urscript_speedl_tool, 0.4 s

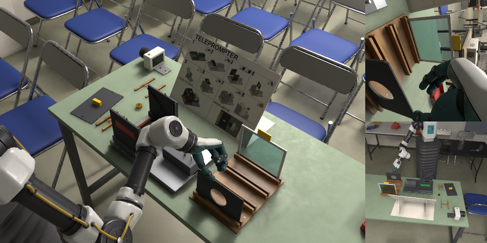R 103 879 699, 45 77 -45, 60 11 79, 34, tips 15 22 125, 24 71 126, 6 71 125, -10 41 66, -22 39 59. Base. Camera 1067, 0 69 72, 100 0 0

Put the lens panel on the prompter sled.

speedl(in_tool([0.011, 0.006, 0.012, -0.01, 0.00, 0.23]), a=5)
rq_move(165)
set_thumb([0.000, 0.000, 0.000])
set_index([0.000, 0.000, 0.000])
set_middle([0.000, 0.000, 0.000])
set_ring([0.000, 0.000, 0.000])
set_little([0.000, 0.000, 0.000])
set_base([0.000, 0.000, 0.000])
